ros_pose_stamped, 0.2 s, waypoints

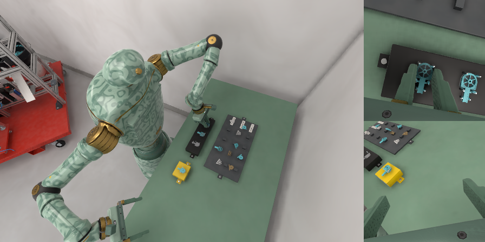R 349 -424 171, 58 60 -55, 69 -72 -5, 110. L 418 138 46, 38 -2 -92, -6 -100 0, 23. Base. Camera 565 -361 916, -29 45 -85, 91 42 -8
right_pose: {position: {x: 0.3494, y: -0.4243, z: 0.1708}, orientation: {x: -0.821, y: -0.317, z: -0.432, w: 0.197}}
right_gripper: {position: 0.1100}
left_pose: {position: {x: 0.4178, y: 0.1380, z: 0.0464}, orientation: {x: 0.980, y: -0.028, z: 0.195, w: 0.007}}
left_gripper: {position: 0.0230}
base: {forward: 0.0000, left: 0.0000, turn_left: 0.000}

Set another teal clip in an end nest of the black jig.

right_pose: {position: {x: 0.3498, y: -0.4240, z: 0.1709}, orientation: {x: -0.821, y: -0.317, z: -0.432, w: 0.197}}
left_pose: {position: {x: 0.4175, y: 0.1390, z: 0.0460}, orientation: {x: 0.981, y: -0.029, z: 0.190, w: 0.006}}
left_gripper: {position: 0.0380}
base: {forward: -0.0001, left: 0.0001, turn_left: 0.000}
